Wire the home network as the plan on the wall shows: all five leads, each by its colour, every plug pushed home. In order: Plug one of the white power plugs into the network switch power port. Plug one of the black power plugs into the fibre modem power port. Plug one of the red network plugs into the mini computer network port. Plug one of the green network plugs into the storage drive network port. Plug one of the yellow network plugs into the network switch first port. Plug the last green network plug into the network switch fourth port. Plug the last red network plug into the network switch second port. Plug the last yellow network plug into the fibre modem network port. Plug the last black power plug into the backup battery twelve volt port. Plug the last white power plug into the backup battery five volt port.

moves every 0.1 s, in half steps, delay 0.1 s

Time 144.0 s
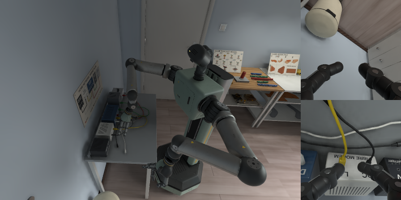C539 R456732449460591488528499404019t500481644i523594637m500518646r477589639e472633523 L519721341464590474561502421022t500520645i523398629m500481646r477398629e601636318

R555482472507466495500t500491500i500504497m500508500r500510493e500480482
R553482471505470494500t500489500m500511500r500505496e500482478
R549484476505476496500t500488500i500504497m500512500r500503498e500486478
R530492486502486496500t500487500i500504496m500512500
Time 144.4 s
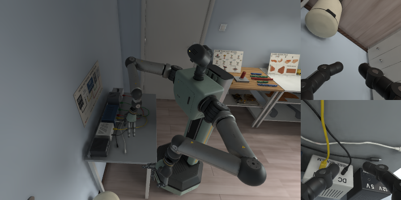C539 R468728443467593484550502413037t500472645i523597634m500527646r477601630e472629520 L519721341464590475561502421022t500520645i523398629m500481646r477398629e601636318

R511496497501494498500t500490500i500504496m500509500
Rt500493500m500506500
Ri500502498
hold
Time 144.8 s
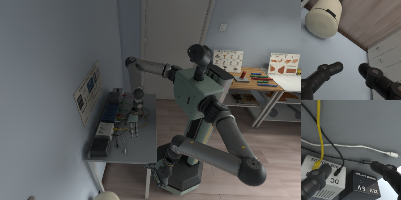C539 R471727442469593483554503416057t500462645i523597634m500537647r477603629e473628518 L519721342464590475561502421022t500520645i523398629m500481646r477398629e601636318

R501500503
hold
hold
R499500502
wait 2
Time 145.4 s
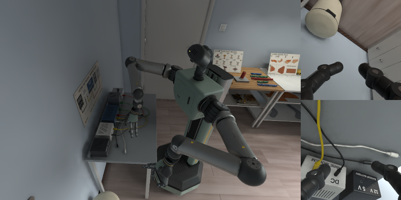C539 R470728442469593483554503416059t500461645i523596635m500538647r477603629e473629518 L519721341464590475561502421022t500520645i523398629m500481646r477398629e601636318

hold
Rt500498501i500503498m500502501
Rt500489503m500511502
Rt500479503i500506494m500523502
Rt500470500m500530499
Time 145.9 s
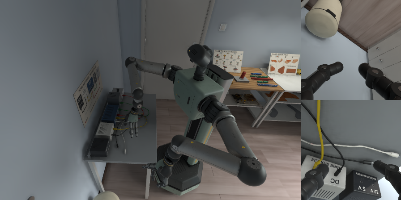C539 R470728442469593483554503416072t500455647i523598634m500544648r477603629e473629518 L519721341464590475561502421022t500520645i523398629m500481646r477398629e601636318

Rt500473498i500504496m500525498
Rt500482497i500503498
hold
hold
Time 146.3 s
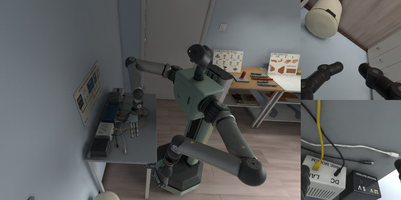C539 R470728442469593483554503416126t500427646i523603629m500573647r477603629e473629518 L519721341464590475561502421022t500520645i523398629m500481646r477398629e601636318

hold
R495500493502486496500t500502500m500497500
R489504483505472496500t500506500m500493500
R484506478505468494500t500509500m500491500
